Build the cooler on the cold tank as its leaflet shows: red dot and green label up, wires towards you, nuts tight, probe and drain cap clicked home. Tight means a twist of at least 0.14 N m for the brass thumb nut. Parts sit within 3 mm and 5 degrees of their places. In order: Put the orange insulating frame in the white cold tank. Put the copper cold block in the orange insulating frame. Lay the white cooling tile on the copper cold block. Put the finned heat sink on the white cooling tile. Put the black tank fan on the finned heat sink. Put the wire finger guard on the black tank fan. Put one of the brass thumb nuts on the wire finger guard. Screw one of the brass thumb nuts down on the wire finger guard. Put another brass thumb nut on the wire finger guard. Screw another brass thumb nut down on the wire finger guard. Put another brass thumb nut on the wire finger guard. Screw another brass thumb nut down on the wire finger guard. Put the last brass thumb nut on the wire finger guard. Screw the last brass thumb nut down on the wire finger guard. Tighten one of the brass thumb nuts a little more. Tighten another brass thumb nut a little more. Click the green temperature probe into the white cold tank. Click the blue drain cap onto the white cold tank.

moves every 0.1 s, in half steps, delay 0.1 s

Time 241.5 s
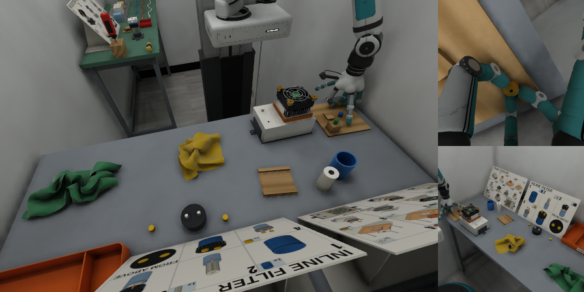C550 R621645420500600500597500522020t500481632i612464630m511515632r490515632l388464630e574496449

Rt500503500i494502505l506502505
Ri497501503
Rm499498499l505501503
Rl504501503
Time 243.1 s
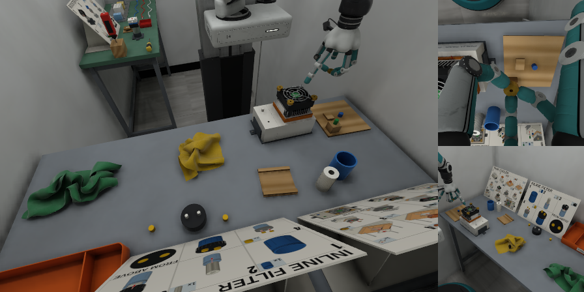C550 R589601412500600499563499422017t500483632i604467637m510513632r491513632l398467638e537467463

R384500469498566501500
R416526479500546500500
R455544488501526502500
R482536497499510503500t500502498r500499500l501500500
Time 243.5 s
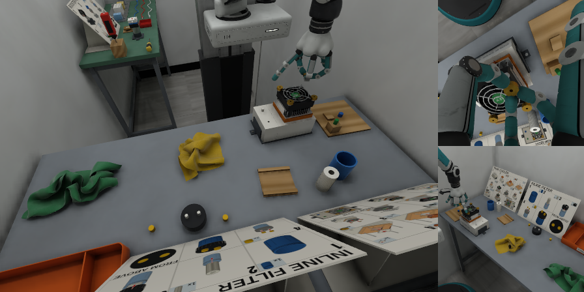C550 R571605407500600499531499405017t500483632i604467637m510513632r491513632l398467638e531466462

hold
hold
hold
R496502498499500498500
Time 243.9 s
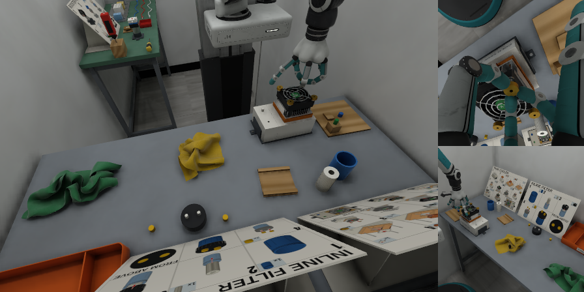C550 R571607407499600498530498405017t500484631i604467637m510514632r490513632l399467638e532467461

R496508498
R497506499499500498500
hold
hold
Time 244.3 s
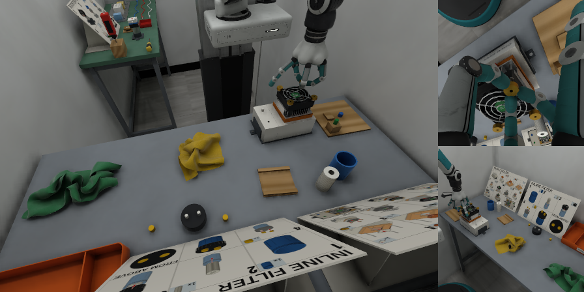C550 R571608407501600498530498405017t500484631i604467637m510514632r490513632l399467638e532467460

hold
R497504502497500499500
R497508502496500500500
hold
hold
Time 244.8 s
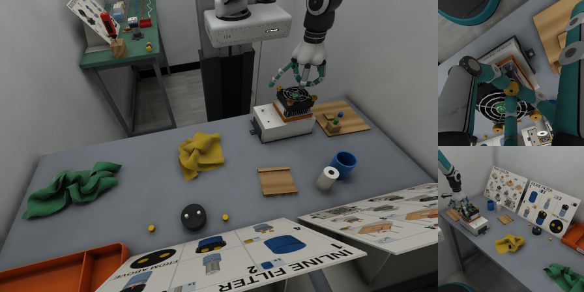C550 R571610407500600496530496405017t500484631i604467637m510514632r490513632l399467638e533467460

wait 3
R497500499
hold
hold
R498500501500540500500m498498499r502499499l499500500
R498500501499580498500t500504498i502499498m497497498r503497498l501500501
R498500501497592499500t500506497i500499500m496496497r503496497l505502503
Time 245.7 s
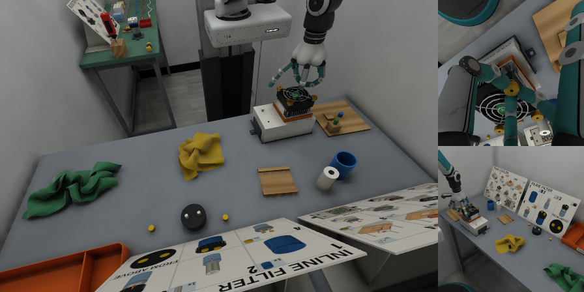C550 R571610407499600496511496401016t500484631i603467637m510513632r491513632l398467638e533467460

R498498501493586500500i499500501l507502504
R499498498489580502500i499500501r502496497l507502504
R499498498487580501500i498501501m497496497l506502503
R499500498486580500500l506502503
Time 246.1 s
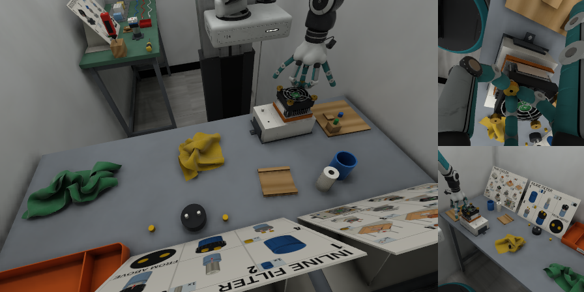C550 R571610407495600492451490413015t500484631i602467639m509512632r492513632l405469642e534467461

R497500499485580498500
R497498499483578496500
R497498499482578495500
R497498499480578491500
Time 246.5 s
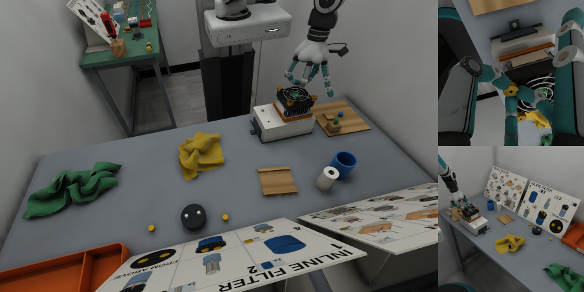C550 R571610406489598485412484456015t500485631i596469643m509512632r491513632l410471644e536467462

R497498499479568492500
R497500499478556495500
R497500499483536496500
hold
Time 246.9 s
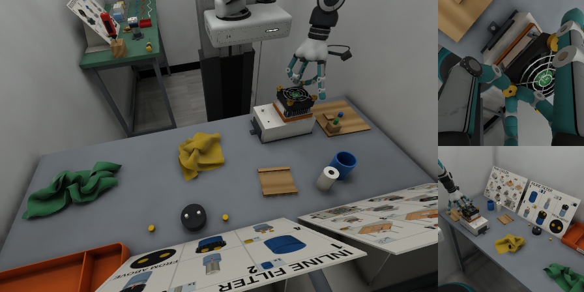C550 R571610406485596476401485502014t500485631i596469643m509512632r491513632l410471644e537467463

hold
hold
Rt500503498i503499498m498498498r502497498
R497500499502492503500t500501500i501500500m500499500r500499500
R497500499507456512500t500499500m501500500r500501500
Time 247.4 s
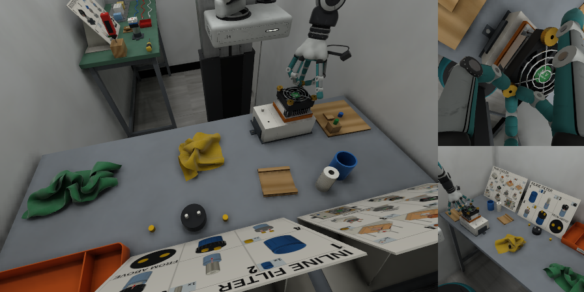C550 R570610406485595475401486505015t500484631i595469643m509512632r491513632l410471644e537467463

R497500499513420520500m501501500r500501500
R496500500516402525500t500499500r500501500
R497500502515400528500t500499500i499500501m501501500r499501500
R497500502515400528500t500498500i503499498m502503500r499502500l496499498
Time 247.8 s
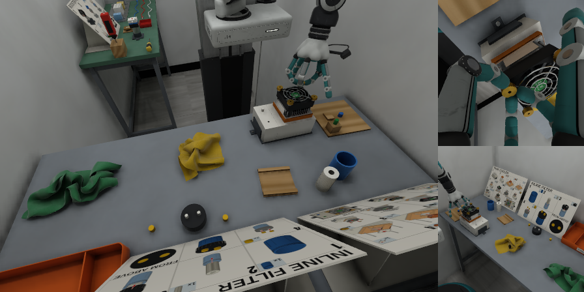C550 R571610406485596475418474450018t500482631i596469643m509513632r490514632l410471644e537467463

R497498502517400527500r499501500
R496498500517400527500
R497498499516400525500
R498498501516400525500
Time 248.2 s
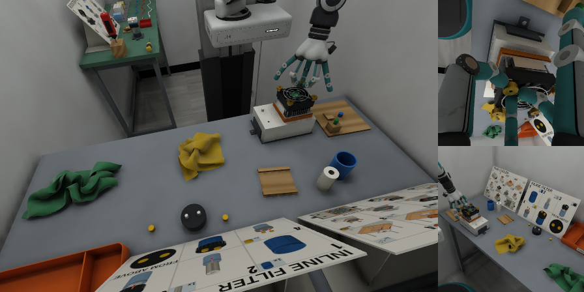C550 R570610406484595475480472406022t500481631i597469642m511515632r489516632l406470643e537467463

R498498501516400525500
R498498501515400528500t500501500
R498498501515400528500i507498495l493498496
R498498501516400525500i509497493r499500500l487496492
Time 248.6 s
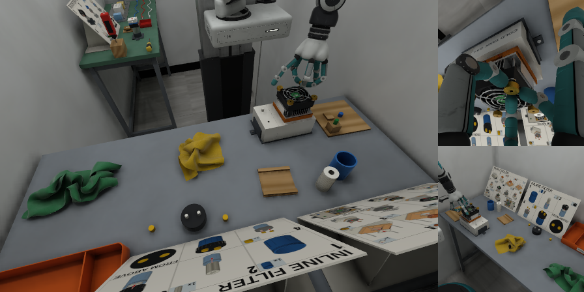C550 R570610406484595475553487416022t500481631i597469642m511516632r489516632l406470642e537467463

R498500501516400525500t500499501i513496490l486495490
R497500502516398525500r499501500l489496492
R498498501515398528500i507497494l493497494
R498498501515400528500i504498496l496499496
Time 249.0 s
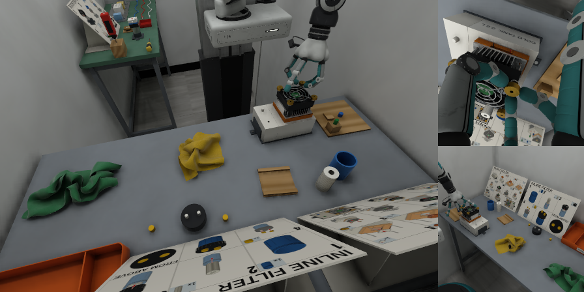C550 R570610406485596475596508475023t500480632i608465634m511516632r489516632l390464632e537467463

R498498501515400528500i504499496
R497498502516400525500l496499497
R497498502516400525500l496499496
R497498499516400525500i501499499m501500500
